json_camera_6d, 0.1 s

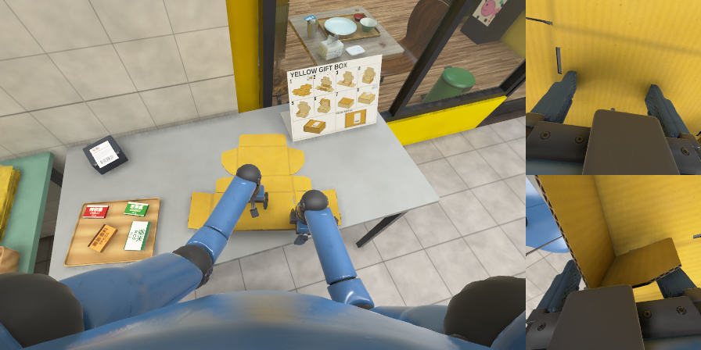R 128 193 906, -8 51 86, 5 -86 51, 94. L -44 117 967, 0 51 86, 100 -1 0, 94. Base. Camera 1683, 0 -52 -86
{"right": {"position": [0.128, 0.193, 0.906], "rotation": [-0.995, -0.084, -0.045, 0.049, -0.857, 0.513], "gripper": 0.094}, "left": {"position": [-0.044, 0.117, 0.967], "rotation": [-0.008, -0.860, 0.511, 1.000, -0.007, 0.004], "gripper": 0.094}, "base": [0.000, 0.000, 0.000]}

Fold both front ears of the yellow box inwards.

{"right": {"position": [0.099, 0.206, 0.903], "rotation": [-0.999, -0.004, -0.032, -0.012, -0.858, 0.513], "gripper": 0.054}, "left": {"position": [-0.045, 0.126, 0.977], "rotation": [0.006, -0.856, 0.516, 1.000, 0.004, -0.004], "gripper": 0.094}, "base": [0.000, 0.000, 0.000]}
